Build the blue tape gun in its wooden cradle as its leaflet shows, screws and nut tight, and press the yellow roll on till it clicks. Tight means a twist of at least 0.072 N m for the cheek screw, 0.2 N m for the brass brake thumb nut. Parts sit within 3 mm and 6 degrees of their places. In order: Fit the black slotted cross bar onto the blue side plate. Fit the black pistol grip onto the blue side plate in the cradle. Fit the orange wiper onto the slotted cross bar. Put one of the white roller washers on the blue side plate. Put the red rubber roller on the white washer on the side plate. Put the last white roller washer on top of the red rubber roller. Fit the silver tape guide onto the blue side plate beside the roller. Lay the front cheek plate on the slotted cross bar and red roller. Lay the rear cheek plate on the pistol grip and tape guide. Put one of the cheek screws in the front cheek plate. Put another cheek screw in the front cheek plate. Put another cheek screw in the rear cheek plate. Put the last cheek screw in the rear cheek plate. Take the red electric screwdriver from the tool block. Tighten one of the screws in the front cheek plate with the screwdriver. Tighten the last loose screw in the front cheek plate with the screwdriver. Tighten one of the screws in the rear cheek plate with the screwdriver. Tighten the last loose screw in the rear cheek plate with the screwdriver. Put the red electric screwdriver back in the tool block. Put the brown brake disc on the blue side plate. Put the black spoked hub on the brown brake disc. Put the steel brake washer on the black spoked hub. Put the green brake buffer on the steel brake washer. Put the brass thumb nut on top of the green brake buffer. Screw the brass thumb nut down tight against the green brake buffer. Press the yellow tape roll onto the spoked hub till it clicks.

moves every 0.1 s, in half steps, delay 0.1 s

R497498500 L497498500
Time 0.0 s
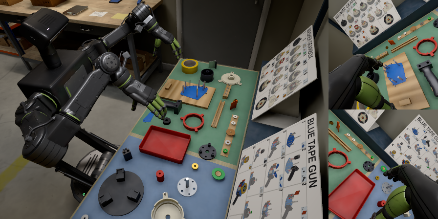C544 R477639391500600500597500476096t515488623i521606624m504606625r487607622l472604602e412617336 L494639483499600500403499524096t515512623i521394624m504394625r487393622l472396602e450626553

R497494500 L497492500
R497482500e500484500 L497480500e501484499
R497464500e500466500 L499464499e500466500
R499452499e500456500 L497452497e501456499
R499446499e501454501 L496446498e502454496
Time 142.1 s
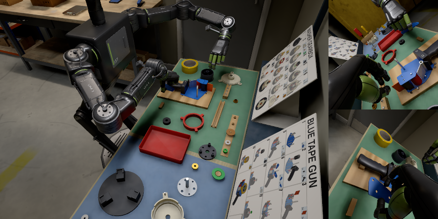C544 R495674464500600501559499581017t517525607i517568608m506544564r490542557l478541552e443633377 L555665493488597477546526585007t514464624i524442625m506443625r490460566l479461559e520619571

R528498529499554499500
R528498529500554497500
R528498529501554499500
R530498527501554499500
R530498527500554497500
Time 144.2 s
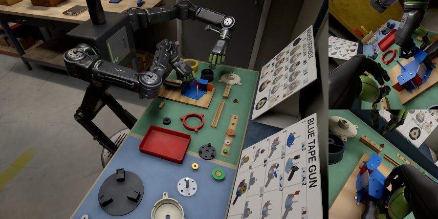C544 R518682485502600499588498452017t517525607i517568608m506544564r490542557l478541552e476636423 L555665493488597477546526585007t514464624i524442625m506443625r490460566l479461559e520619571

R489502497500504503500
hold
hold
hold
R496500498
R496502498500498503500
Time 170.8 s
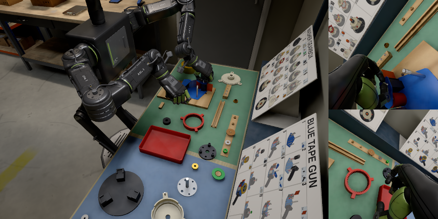C544 R505663426500600500584500446027t516518607i516576608m506543574r490540566l479539559e442614375 L543683484511596525408500540000t517465607i519446608m507456564r490458558l479459552e522602551

hold
L499502501
hold
hold
hold
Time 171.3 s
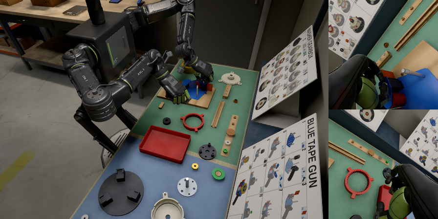C544 R505663426500600500584500446027t516518607i516576608m506543574r490540566l479539559e442614375 L543683484511596525408500540000t517465607i519446608m507456564r490458558l479459552e523602551

Lt501497498i501504498
Lt500499499i500501499
Lt500501500i500499500
Lt500504500i500497500
Lt500506501i499495500
Lt500505500i499491500m500501504r500501503l500501502
Lm500500506r500503503
Lm500500506r500501506l500501505
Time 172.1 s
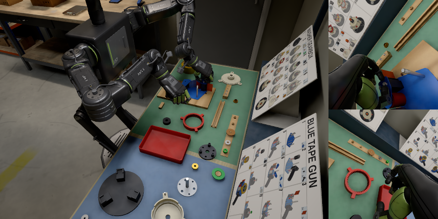C544 R505663426500600500584500446027t516518607i516576608m506543574r490540566l479539559e442614375 L543683484511596525408500540007t518470607i518440608m507456565r490459559l479459553e523602551

L499496501m500500505
L499484501m500500504l500501504
L499468501r500500502l500500502
L499462501
L499464501
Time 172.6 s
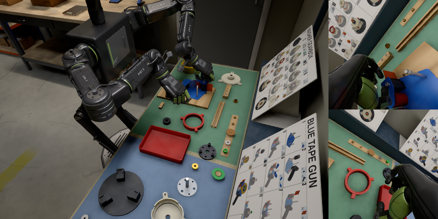C544 R505663426500600500584500446027t516518607i516576608m506543574r490540566l479539559e442614375 L543680484511596525408500540010t517471606i518436608m507456574r490460565l478461559e522601552

L497476500e496484501
Le497490497
hold
L499498501
hold
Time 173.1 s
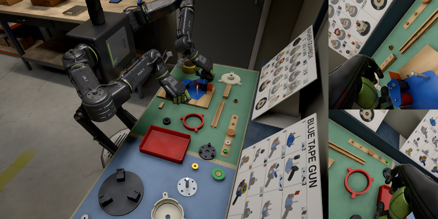C544 R505663426500600500584500446027t516518607i516576608m506543574r490540566l479539559e442615375 L543675484511596525408500540010t517471606i518436608m507456574r490460566l478461559e521598553

hold
L500498503
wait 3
L514488498500494500500
L533480495500486500500
L556482488500476500500
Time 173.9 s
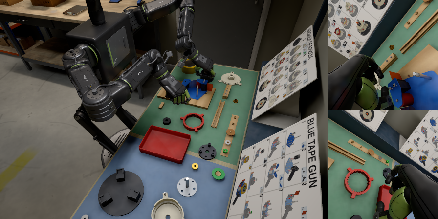C544 R505663427500600500584500446027t516518607i516576608m506543574r490540566l479539559e442615375 L545675484510596525408500538010t517471606i518436608m507456574r490460566l478461559e521597553

L576492483500468500500
L589498480500462500500e505514439
L592504480500462500500e504520429
L580520482500464497500e503534431
L562538488500468497500e501544435
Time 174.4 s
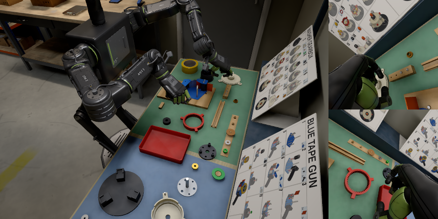C544 R505663426500600500584500446027t516518607i516576608m506543574r490540566l479539559e442614375 L565673480501596527400499509010t517471606i518436608m507456574r490460566l478461559e522600540

L534552494499476499500
L514554498499484499500
L503550500500492497500
L499538501
L497520503
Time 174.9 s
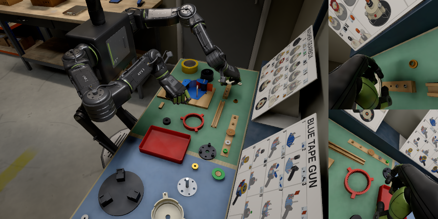C544 R505663426500600500584500446027t516518607i516576608m506543574r490540566l479539559e442614375 L575686478496596527401500489010t517471606i518435608m507456574r490460566l478461559e522611528

L499506501
hold
L499498501
L499500501
L496514504
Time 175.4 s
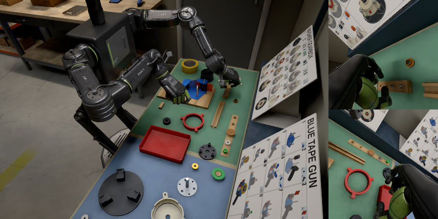C544 R505663426500600500584500446027t516518607i516576608m506543574r490540566l479539559e442614375 L575689478497596527401500489010t517471606i518435608m507456574r490460566l478461559e523613528

R499498501 L494530505
L494532505
L497524503
L499512501
hold
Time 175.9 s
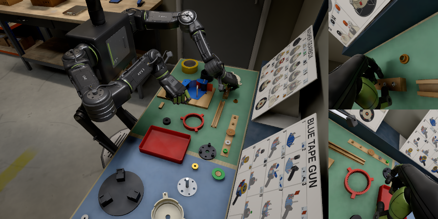C544 R505663426500600500584500446027t516518607i516576608m506543574r490540566l479539559e442615375 L574696479497596527401500489010t517471606i518435608m507456574r490460566l478461559e523617528

hold
hold
Lt500495500i500506500
hold
Li500506500
Lt500498500i501506500
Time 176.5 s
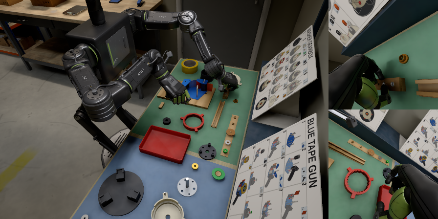C544 R505663426500600500584500446027t516518607i516576608m506543574r490540566l479539559e442615375 L574696479497596527401500489003t518467607i518441608m507456574r490460566l478461559e523617527

Li501506500
Lt500498500i501506499
Lt500497500
Lt500500499
Lt501497497i501504497m500500498r500499498l501500498
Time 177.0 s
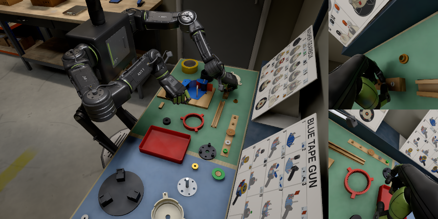C544 R505663426500600500584500446027t516518607i516576608m506543574r490540566l479539559e442615375 L574696479497596527401500489000t517465607i519446609m507456574r490460566l478461559e523617527

Lm500500497r500500497
Lt501495498i501505498m500500497l501500497
Lt500495498m500500497r500500497
Lm500500497r500500497l500500498
Li500505497m500500497r500500497l500500498
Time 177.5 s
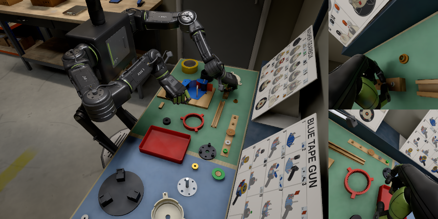C544 R505663426500600500584500446027t516518607i516576608m506543574r490540566l479539559e442615375 L574696479497596527401500489000t518465607i520447609m507456570r491460562l479461556e523617527

hold
L497492503m500500497r499499498l500499498
L497482503e499486499
L499470501
L499458501m500500499r500499499l500499499
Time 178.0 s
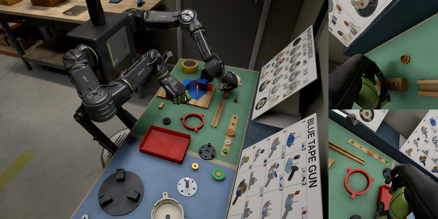C544 R505664426500600500584500446027t516518607i516576608m506543574r490540566l479539559e442615375 L574694479497596527401500489000t518466607i519447609m507456566r490459559l478459553e523616528

L499464501
L499482501
hold
hold
hold
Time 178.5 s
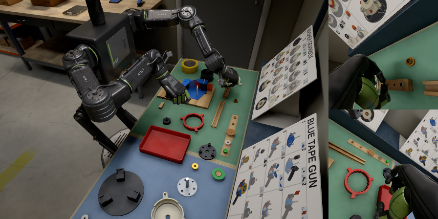C544 R505663426500600500584500446027t516518607i516576608m506543574r490540566l479539559e442615375 L574689479497596527401500489000t518466607i519447609m507456565r490459558l478459552e523612529

R504498480500506500500 L497474503
R508498458500514500500 L496446504
R512498438500518500500e477494489 L484426506
R513498430500520500500e475496487 L465422509e496446520
R513496430500522500500 L435440515
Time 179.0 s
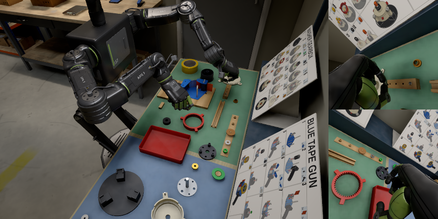C544 R507664416500600500578501437027t516518607i516576608m506543574r490540566l479539559e438615373 L572677479497596527401500489000t518466607i519447609m507456565r490459558l478459552e522607531

R512498438499520499500 L409466522
R510502451497516500500 L397490525
R508496464499512499500 L394496525e497482521
R504496480500506500500 L392500526e496484514
L394500525e497488508
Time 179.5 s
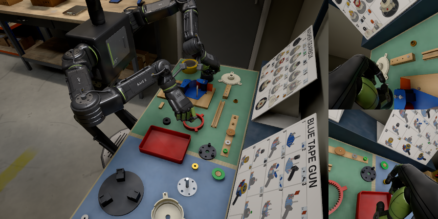C544 R510664402500600501567501426027t516518607i516576608m506543574r490540566l479539559e434615371 L544671485498596527401501489000t518466607i519447609m507456565r490459558l478459552e521596541

L398502524e497492500
L407502521e498494491
L420510518
L433518514
L457528509
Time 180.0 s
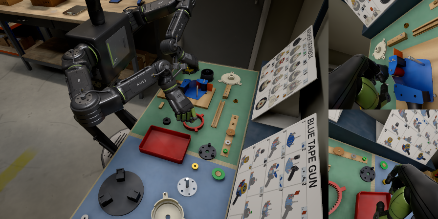C544 R510664402500600500568501426027t516518607i516576608m506543574r490540566l479539559e434615371 L522672489498596527401501489000t518466607i519447609m507456565r490459558l478459552e521595540

L480532504
L493522504
hold
L499500501
hold
hold
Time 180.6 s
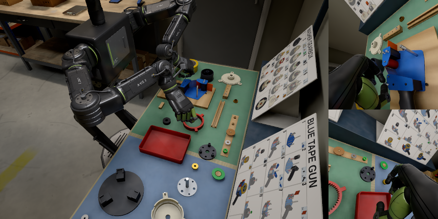C544 R511664402500600500568501426027t516518607i516576608m506543574r490540566l479539559e434615371 L518677490497596527401500489000t518466607i519447609m507456565r490459558l478459552e522599537

hold
R500498503
R501496504
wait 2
R499498501
hold
L500500503
L499506501
L499510501
